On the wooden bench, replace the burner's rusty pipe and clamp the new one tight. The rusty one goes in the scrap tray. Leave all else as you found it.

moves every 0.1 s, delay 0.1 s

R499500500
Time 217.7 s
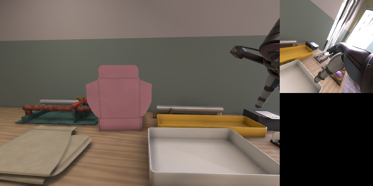C512 R584519325518587546589466530081t513490603i518589604m503590605r489590602l476588586e572501232 E525512

E506510
E519535
E537568
E551593
E555601
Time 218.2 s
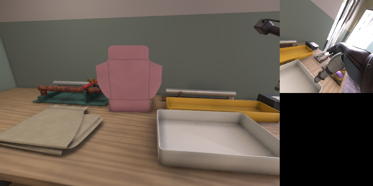C522 R594514317522587544592466521081t513490603i518589604m503590605r489590602l476588586e572496226 E531522

E547586
E531556
hold
hold
hold
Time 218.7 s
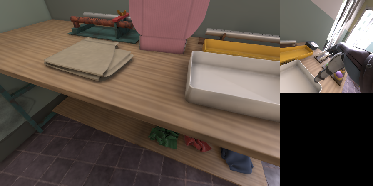C543 R611505300530587539594466503081t513490603i518589604m503590605r489590602l476588586e572486214 E542543

hold
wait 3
R498497500
R498494500e500495500
R498491501e500491500
R499488501e500487500
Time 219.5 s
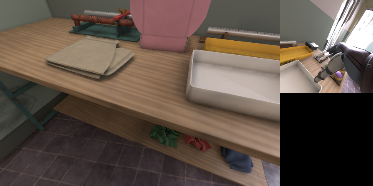C543 R611504299530587538594466503081t513490603i518589604m503590605r489590602l476588586e572486214 E542543

R499486500e500485500
R499482500e500482500
R499478500e500480500
R498476501e500479501
R498474501e499478501
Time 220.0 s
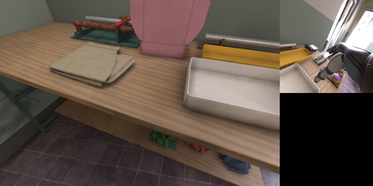C543 R611504299530587538594466503081t513490603i518589604m503590605r489590602l476588586e571487214 E542543

R499476500e500479500
R499477500e500479500
R499479500e500479500
R498480501e500479500
R498480501e500479500
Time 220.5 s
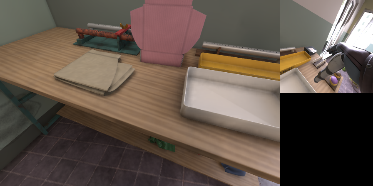C543 R611503299530587538594466503081t513490603i518589604m503590605r489590602l476588586e571487215 E542543

R498479500e500479500
R499477500e500479500
R499479500e500479500
R498478501e500479500
R498479501e500479500
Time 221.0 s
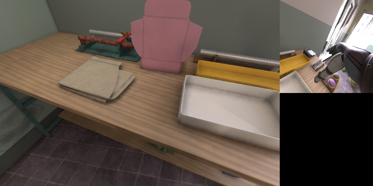C543 R611503299530587538594466503081t513490603i518589604m503590605r489590602l476588586e571487215 E542543

R498480501e500479500
R499479500e500479500
R499478500e500479500
R498478500e501479500
R498478501e500479500
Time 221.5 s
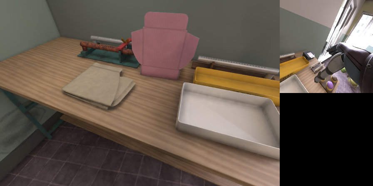C543 R611503299530587538594466503081t513490603i518589604m503590605r489590602l476588586e571486215 E542543

R499478501e500479500
R498479501e500479500
R498480500e501479499
R499479500e500479499
R499479500e500479500
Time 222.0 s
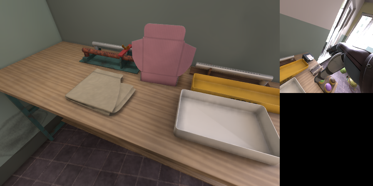C543 R611503299530587538594466503081t513490603i518589604m503590605r489590602l476588586e571486215 E542543

R498478501e500479500
R498479501e500479500
R498479500e500479500
R498478500e500479500
R499478500e500479500
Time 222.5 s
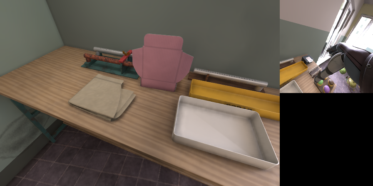C543 R611503299530587538594466503081t513490603i518589604m503590605r489590602l476588586e571486215 E542543

R498479501e500480500
R498480501e500480500
R498479501e500480500
R498480500e500480500
R498480500e500480499
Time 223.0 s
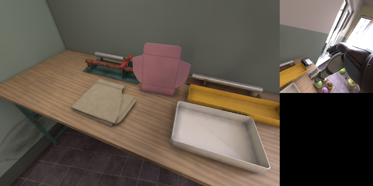C543 R611503299530587538594466503081t513490603i518589604m503590605r489590602l476588586e571486215 E542543

R499480500e500480500
R499480501e500480500
R498479501e500479500
R498480501e501479500
R498483500e501479499
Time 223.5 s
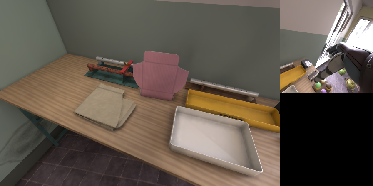C543 R611503300530587538594466503081t513490603i518589604m503590605r489590602l476588586e571486215 E542543

R498487500e501482499
R499489500e501488499
R499493500e500493500
R498496501e500497500
hold
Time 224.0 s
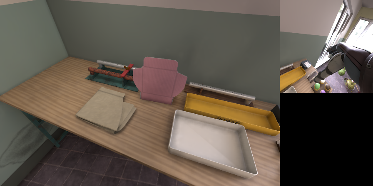C543 R611505299530587538594466503081t513490603i518589604m503590605r489590602l476588586e572486214 E542543

hold
hold
R498498500
R498493500e500494500
R498486500e500486500
R498479501e500480500
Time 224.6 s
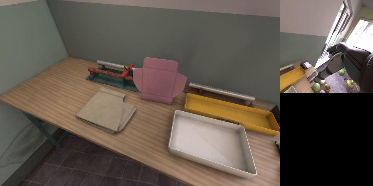C543 R611505299530587538594466503081t513490603i518589604m503590605r489590602l476588586e571486214 E542543

R498474501e499478501
R498472500e499478501
R498476500e500479500
R499478500e500479500
R499480501e500479500
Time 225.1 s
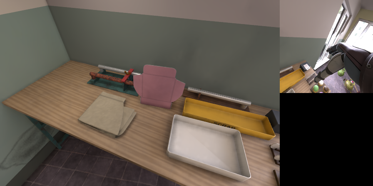C543 R611503299530587538594466503081t513490603i518589604m503590605r489590602l476588586e571487215 E542543

R498479501e500479500
R497479501e500479500
R498480501e500479500
R498485500e502480499
Re502488498
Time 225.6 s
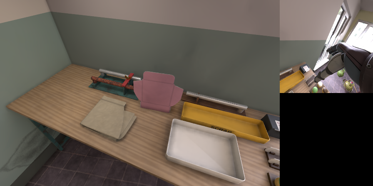C543 R611504299530587538594466503081t513490603i518589604m503590605r489590602l476588586e571486214 E542543

R499498500
hold
hold
hold
hold
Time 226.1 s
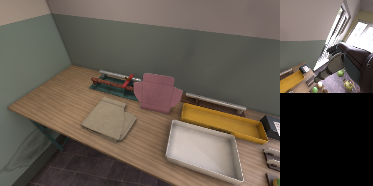C543 R611505299530587538594466503081t513490603i518589604m503590605r489590602l476588586e571486214 E542543

B501503502
B503507504
B505513508
B507519512
B510526515
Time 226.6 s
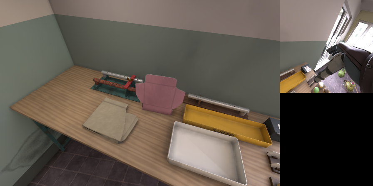C543 R610505300530587539594466503081t513490603i518589604m503590605r489590602l476588586e571486214 E542543

B512531518
B513536521
B515541525
B516545527
B518550530
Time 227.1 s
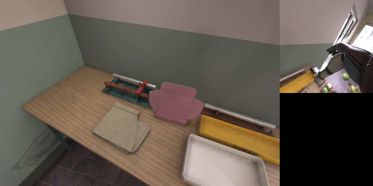C543 R610505300530587538594466503081t513490603i518589604m503590605r489590602l476588586e571486215 E542543

B519554532
B520557534
B521560536
B522563538
B523565539
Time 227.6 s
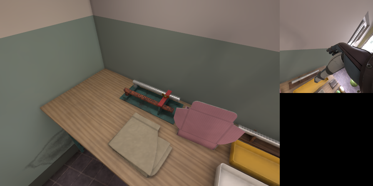C543 R611505300530587538594466503081t513490603i518589604m503590605r489590602l476588586e571486215 E542543

B524567540
B524568540
B524569541
B524570542
B524568541
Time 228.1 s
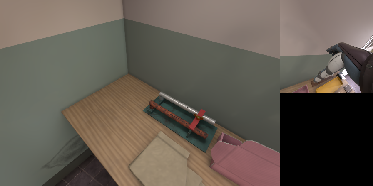C543 R611505300530587538594466503081t513490603i518589604m503590605r489590602l476588586e573486210 E542543

B524568540
B523566539
B522564538
B522562538
B521559536
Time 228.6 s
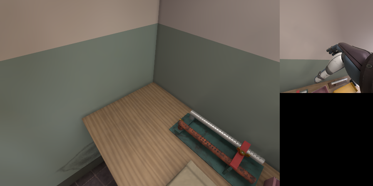C543 R611505299530587538594466503081t513490603i518589604m503590605r489590602l476588586e571486214 E542543

B520556533
B519553531
B518549529
B516544527
B514540524
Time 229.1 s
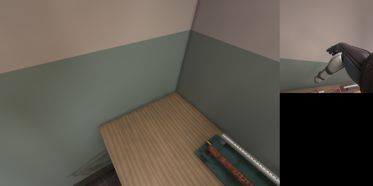C543 R611505299530587538594466503081t513490603i518589604m503590605r489590602l476588586e572486213 E542543

B513535521
B511529517
B509523514
B507518511
B505512507
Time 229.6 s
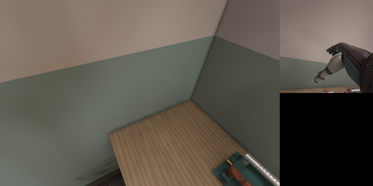C543 R611505299530587538594466503081t513490603i518589604m503590605r489590602l476588586e572486213 E542543

B502506504
hold
hold
hold
hold
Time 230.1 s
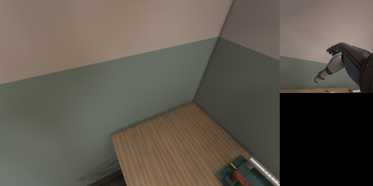C543 R611505299530587538594466503081t513490603i518589604m503590605r489590602l476588586e571486215 E542543

hold
hold
hold
hold
hold
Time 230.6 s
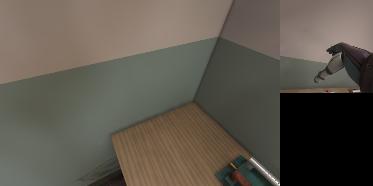C543 R611505299530587538594466503081t513490603i518589604m503590605r489590602l476588586e572486214 E542543

E494500
E477501
E450503
E420504
E391505
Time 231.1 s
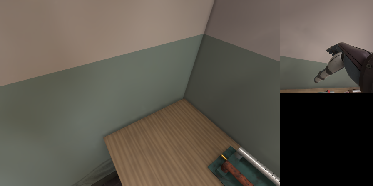C543 R596504318523587543592466519081t513490603i518589604m503590605r489590602l476588586e572486227 E532543

E367506
E350507
E339508
E336508
E341508
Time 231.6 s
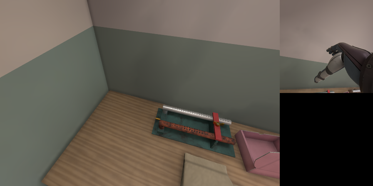C546 R502504360486587547551466579081t513490603i518589604m503590605r489590602l476588586e549485279 E487546

E354507
E375506
E401505
E432503
hold
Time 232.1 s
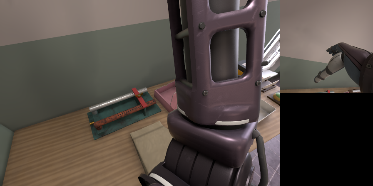C547 R423503337461587530495466594081t513490603i518589604m503590605r489590602l476588586e509484299 E451547

hold
hold
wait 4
R499500498
R498502497498500501500
R495507497494499504500
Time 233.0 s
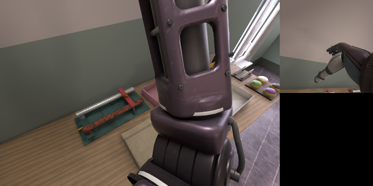C548 R414503329459587526487466593081t513490603i518589604m503590605r489590602l476588586e502484300 E446548

R491514496489499507500
R487520495484500510500e498506509
R483526493479500512500e498507510
R481530489473501515500e498511514
R480532487467504517500e498514519
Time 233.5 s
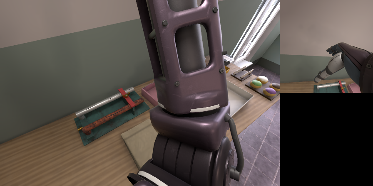C548 R408511327446584505490487599081t513490603i518589604m503590605r489590602l476588586e501487304 E446548

R481533487462507519500e498517521
R481534486455510520500e499520523
R482532486450513520500e500522524
R484530488444518519500e500525525
R486528492439522518500e502528525
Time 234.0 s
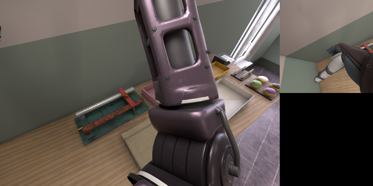C548 R396529319416540463497565576081t513490603i518589604m503590605r489590602l476588586e500499317 E446548

R489527499433526516500e504531525
R493527507429530514500e506533525
R498528516426533511500
R502531524424535509500
R508536532421538508500
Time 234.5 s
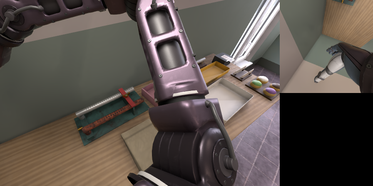C548 R391543324401486506484591462081t513490603i518589604m503590605r489590602l476588586e503516329 E446548

R514542538422540508500
R522550542423542508500e517536516
R529556543425543509500e518535513
R537560542428545511500e519532510
R544563539434546511500e521531508
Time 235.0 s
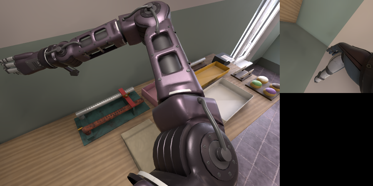C548 R401567346431528567430495429081t513490603i518589604m503590605r489590602l476588586e510532336 E446548

R551564534440548512500e523529506
R556563529446549512500e521524503
R559559524453548512500e521521502
R559552519462546512500e520517499
R558546514469545511500e518514500
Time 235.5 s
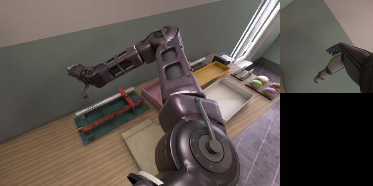C548 R430603364471585544422452541081t513490603i518589604m503590605r489590602l476588586e521546339 E446548

R556541510475542510500e516513499
R553534507480539509500e516511498
R549529504484536508500e515509498
R544523502489531506500e512507498
R538519500492526504500e510505498
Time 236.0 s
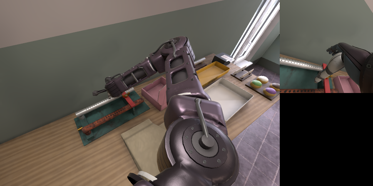C548 R462626369478595520492478597081t513490603i518589604m503590605r489590602l476588586e531553338 E446548

R531515498494522503500
R524510498496517502500
R516506498498511501500
R508503498499506501500
R502500499
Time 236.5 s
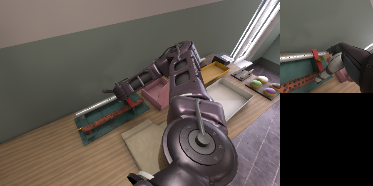C548 R476633368480596519524486596081t513490603i518589604m503590605r489590602l476588586e534555337 E446548

hold
R499499499
hold
hold
hold
R499499498
hold
R499499498
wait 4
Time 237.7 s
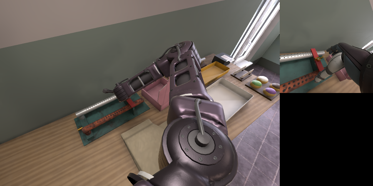C548 R476632368480596519525486596081t513490603i518589604m503590605r489590602l476588586e534555337 E446548

hold
R499503506499504499500t500511501i500489501m500488500r500488500l500491504
R499507514497509498500i500488501
R499511522495513497500t500514500i500487500m500488500r500489500l500493503
R499513526494516496500t500505501i500499500m500499500r500495500l500496502
R499514528493518496500t501521499i500490500m500494499r500494500l501495502
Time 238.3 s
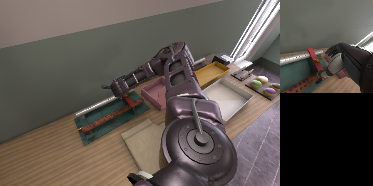C548 R476636375485598516538491592060t513503604i518575605m503577605r490577602l476579590e529556338 E446548

R499513527494517496500t500507500i500497500m500498500r500496500e466507501
R499513526494517496500t501522496i500488499m500493499
R499512526494517497500t499492500i500502500m500498501l500499500
R500511522495514497500i500503500m500499500
R500507517497510498500
